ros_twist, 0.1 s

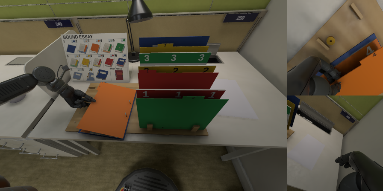R 369 -477 385, 0 0 -100, 100 0 0, 96, tips 15 -12 123, 21 106 124, 4 106 125, -13 107 122, -28 104 102. L 426 366 67, 7 -93 -35, 5 -35 94, 0, tips 16 -43 122, 24 -54 125, 6 -55 124, -10 -43 56, -22 -42 51. Base. Head 13 40. Camera 164 19 496, 62 17 -76, 22 -98 -4

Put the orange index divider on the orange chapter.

right_twist: {linear: {x: 0.000, y: 0.000, z: 0.000}, angular: {x: 0.00, y: 0.00, z: 0.00}}
right_gripper: {position: 0.096}
right_thumb: {thumb_x: 0.000, thumb_y: 0.000, thumb_z: 0.000}
right_index: {index_x: 0.000, index_y: 0.000, index_z: 0.000}
right_middle: {middle_x: 0.000, middle_y: 0.000, middle_z: 0.000}
right_ring: {ring_x: 0.000, ring_y: 0.000, ring_z: 0.000}
right_little: {little_x: 0.000, little_y: 0.000, little_z: 0.000}
left_twist: {linear: {x: 0.002, y: 0.003, z: -0.045}, angular: {x: 0.31, y: 0.02, z: -0.01}}
left_gripper: {position: 0.000}
left_thumb: {thumb_x: 0.000, thumb_y: 0.000, thumb_z: 0.000}
left_index: {index_x: 0.000, index_y: 0.000, index_z: 0.000}
left_middle: {middle_x: 0.000, middle_y: 0.000, middle_z: 0.000}
left_ring: {ring_x: 0.000, ring_y: 0.000, ring_z: 0.000}
left_little: {little_x: 0.000, little_y: 0.000, little_z: 0.000}
cmd_vel: {linear: {x: 0.000, y: 0.000}, angular: {z: 0.00}}
head: {pan: 0.00, tilt: 0.00}
